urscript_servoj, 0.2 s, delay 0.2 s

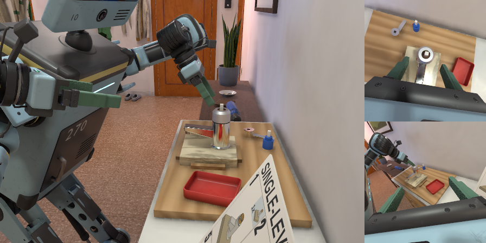R joints 57 48 37 144 -69 89 11, 329 -264 325, 56 78 -29, 81 -58 1, 110. L joints 137 36 -83 128 81 -100 -82, 457 136 214, 53 9 -85, 16 -99 0, 77. Torso joints 390. Base. Camera 621 -723 470, -26 90 -36, 96 28 -1
servoj([0.9998, 0.8372, 0.6535, 2.5072, -1.2071, 1.5554, 0.1902]) # right
rq_move(0) # right
servoj([2.3838, 0.6304, -1.4557, 2.2273, 1.4060, -1.7537, -1.4239]) # left
rq_move(77) # left
set_torso([0.390])
set_base([0.000, 0.000, 0.0000])

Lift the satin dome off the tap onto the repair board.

servoj([2.3052, 0.6442, -1.5153, 2.1992, 1.2881, -1.6968, -1.4595]) # left
set_base([0.000, 0.000, -0.0001])
